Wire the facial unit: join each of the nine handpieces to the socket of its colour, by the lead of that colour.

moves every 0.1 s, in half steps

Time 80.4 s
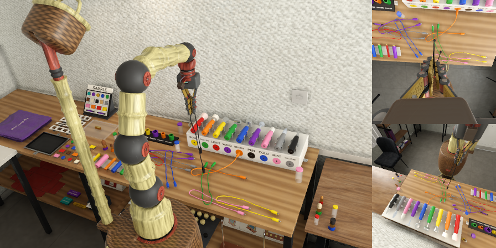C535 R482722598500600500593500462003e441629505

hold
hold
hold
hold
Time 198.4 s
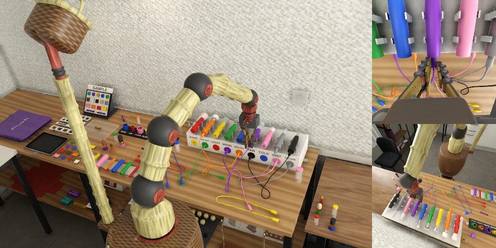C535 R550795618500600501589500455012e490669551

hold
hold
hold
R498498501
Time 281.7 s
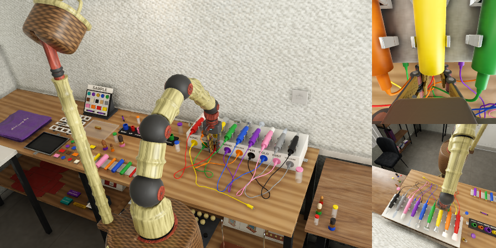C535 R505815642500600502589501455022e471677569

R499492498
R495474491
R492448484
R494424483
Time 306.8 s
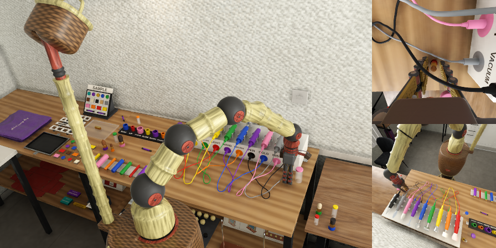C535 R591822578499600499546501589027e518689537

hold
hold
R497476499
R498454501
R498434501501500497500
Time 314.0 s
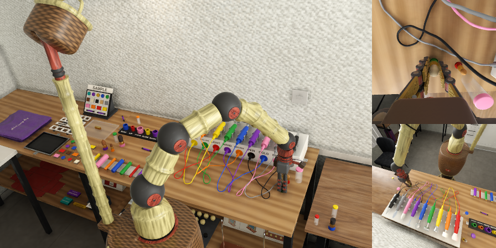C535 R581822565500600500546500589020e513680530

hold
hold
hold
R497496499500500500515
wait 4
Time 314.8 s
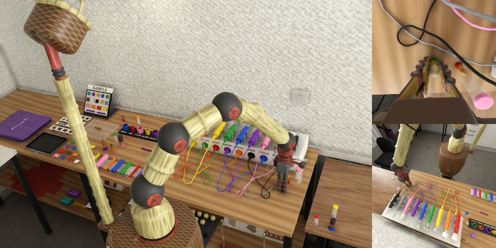C535 R581822565500600500546500589024e513680530

hold
hold
hold
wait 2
R497470499
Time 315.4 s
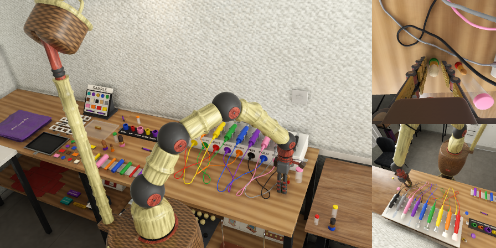C535 R581822565500600500546500589035e513680530

R498440501
R498412501
R495410498
R501420491
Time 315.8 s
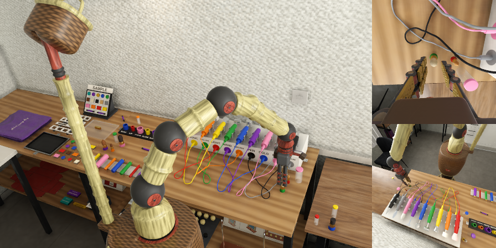C535 R581807565501600501546499589035e508671528

R508440476500502500497
R523462438500510500500
R539482400500520500500
R555504381500530500500
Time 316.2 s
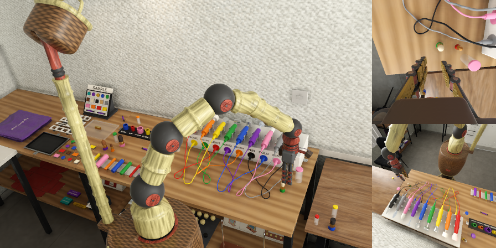C535 R586799553501600501553499585035e508666520

R566522383498536501500
R573538393498538501500
R571544406498534501500
R556538427499522498500
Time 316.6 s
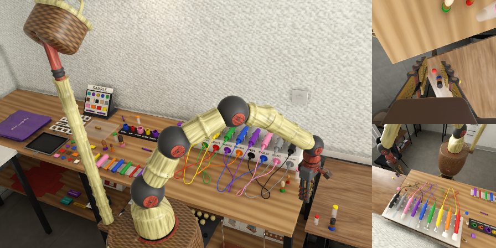C535 R601806530499600500573500569032e519675510

R539526451499510498500
R519510476
hold
hold
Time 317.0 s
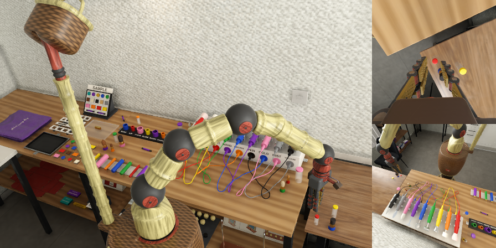C535 R606810523500600500576500565032e523679507

hold
R504514494
R510532488
R511550485
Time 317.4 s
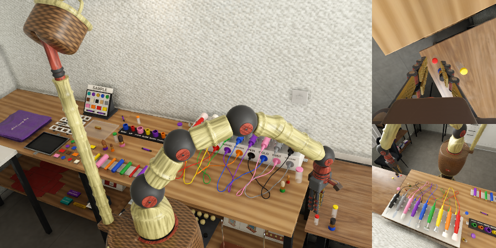C535 R607812522500600500576500565032e525682507

R511556489
R504554494
R499544496
R496532500
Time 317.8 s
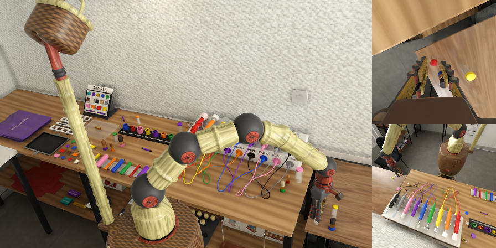C535 R609825521500600500576500566032e529690507

R496522500
R497508499
R499500498
hold
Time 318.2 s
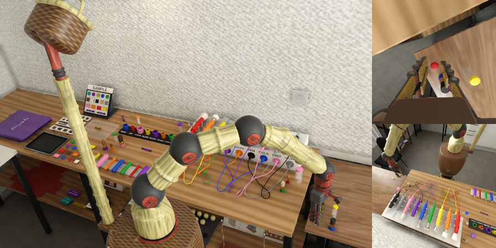C535 R609829521500600500576500566032e530692507

R497496499500500500482
hold
hold
hold
hold
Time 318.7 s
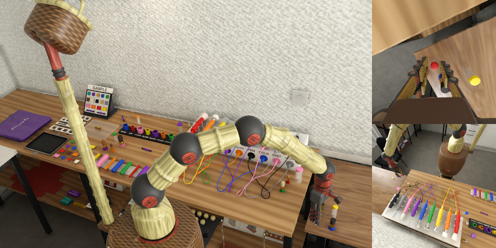C535 R609829520500600500576500566026e530692507

hold
hold
hold
hold
R498496501499500498496
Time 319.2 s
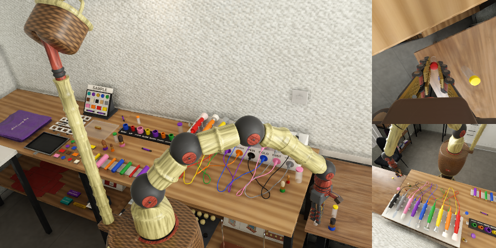C535 R609829520500600500576500566017e530692507

hold
hold
R497496499
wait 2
R497474499
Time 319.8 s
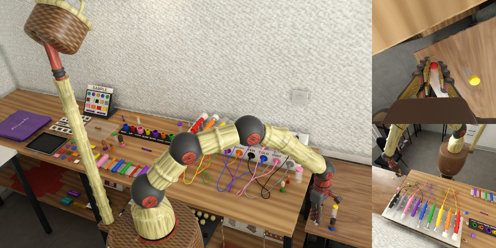C535 R609829521500600500576500566017e530692507

R497448499
R500410500
R496388500
R486374508
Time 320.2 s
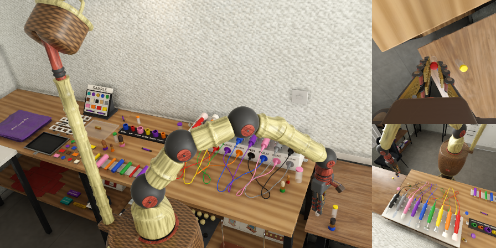C535 R609810521501600500576499565017e525682506

R468380517
R439408536
R411442553
R395472568
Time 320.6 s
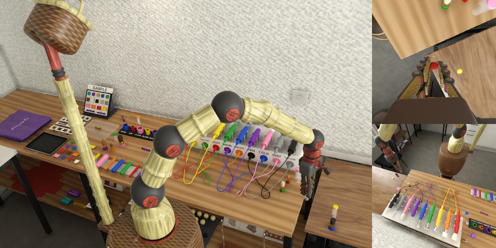C535 R595794529502600500576499565017e512666508

R396486574
R400490581
R405490588
R412486594
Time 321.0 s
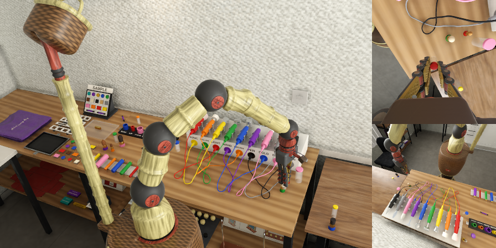C535 R575792547501600499576499565017e500658516

R413486597
R417484602
R420484603
R421484603
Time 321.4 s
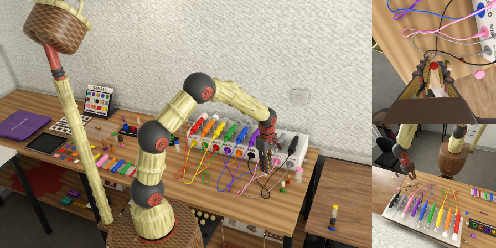C535 R559790569501600499576500565017e491654524

R421484603
R421484603
R421482603
R421482603
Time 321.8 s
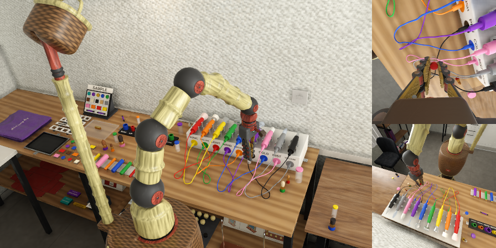C535 R543787590501600499576500565017e483653533

R425490599
R437526582
R453566561
R475592531
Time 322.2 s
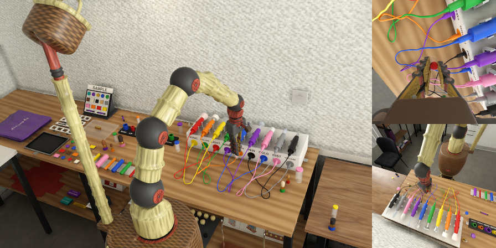C535 R531795607501600499575500566017e479657543

R493594509
R501582497
R500568496
R499550496
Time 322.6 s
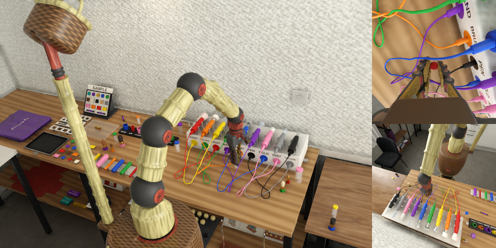C535 R531812607500600500576500566017e484667550

R499534496
R499516498
hold
hold
hold
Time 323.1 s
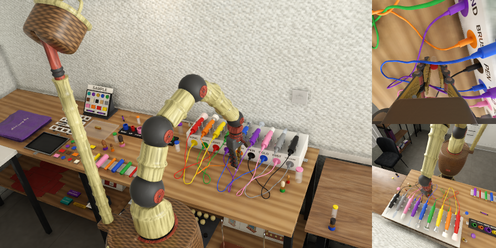C535 R531815607500600500576500566017e485669551

hold
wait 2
R501498497
hold
hold
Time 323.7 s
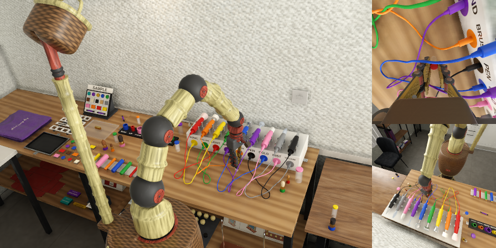C535 R531815607500600500576500566017e485670552

hold
R497498497
R497502497
R497504497
R497504497
